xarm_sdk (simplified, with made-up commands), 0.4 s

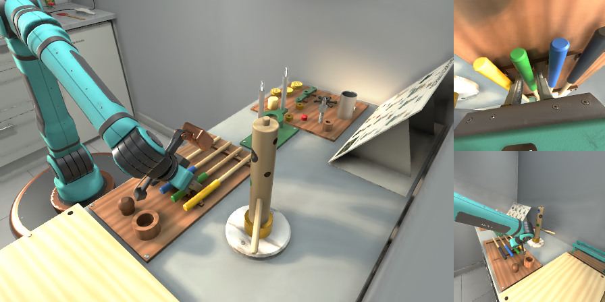R 679 169 22, -7 57 -82, -99 -12 0, 28. Camera 1182 -145 580, -60 52 -61, 67 74 -2
arm.set_servo_cartesian([679.3, 169.2, 22.5, 179.9, 35.0, -83.3])
arm.set_gripper_position(215)

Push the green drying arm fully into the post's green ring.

arm.set_servo_cartesian([679.6, 167.3, 35.0, 179.9, 35.0, -83.3])
arm.set_gripper_position(0)
